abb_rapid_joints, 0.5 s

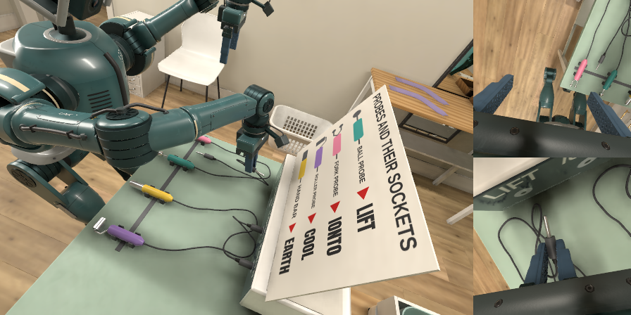R joints 109 12 -102 69 -80 86 -108, 567 -51 72, 17 -6 -98, -28 -96 1, 14. L joints 130 37 -89 87 -57 115 -122, 404 182 278, 0 0 -100, 0 -100 0, 110. Torso joints 256. Base. Camera 532 -544 572, -2 71 -70, 96 22 20
T_ROB_R: MoveAbsJ [108.5,11.6,-102.3,68.5,-80.2,86.4,-108.3], vmax, fine, tool0;
T_ROB_R: g_MoveTo 13.7;
T_ROB_L: MoveAbsJ [130.3,37.0,-89.3,87.1,-56.8,115.1,-122.0], vmax, fine, tool0;
T_ROB_L: g_MoveTo 110.0;
Set_torso [255.8];
Set_base [0.0,0.0,0.0];

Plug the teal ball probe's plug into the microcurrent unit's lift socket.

T_ROB_R: MoveAbsJ [105.6,9.5,-101.5,60.6,-81.2,84.4,-124.3], vmax, fine, tool0;
T_ROB_R: g_MoveTo 0.0;
